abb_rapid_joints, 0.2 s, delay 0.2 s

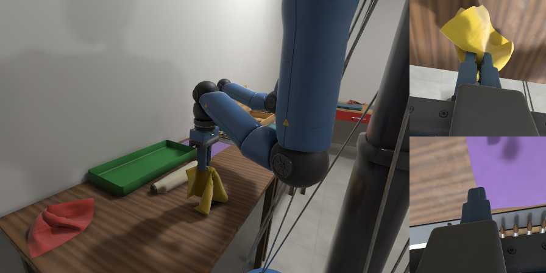R joints 19 17 85 0 -102 -109, 515 -365 132, 0 0 -100, 100 0 0, 0. L joints -24 -12 123 0 -111 24, 323 105 152, -1 0 -100, 0 -100 0, 9. Torso joints 777. Base. Camera -2 626 456, 50 -80 -32, -84 -54 4
T_ROB_R: MoveAbsJ [19.0,17.0,85.1,0.1,-102.1,-109.0], vmax, fine, tool0;
T_ROB_R: g_MoveTo 0.0;
T_ROB_L: MoveAbsJ [-24.3,-12.4,123.0,0.1,-111.0,24.2], vmax, fine, tool0;
T_ROB_L: g_MoveTo 8.6;
Set_torso [776.8];
Set_base [0.0,0.0,0.0];

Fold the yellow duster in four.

T_ROB_L: MoveAbsJ [-9.6,-15.6,125.0,-0.4,-109.9,9.4], vmax, fine, tool0;
T_ROB_L: g_MoveTo 4.3;
Set_base [0.0,0.1,0.0];
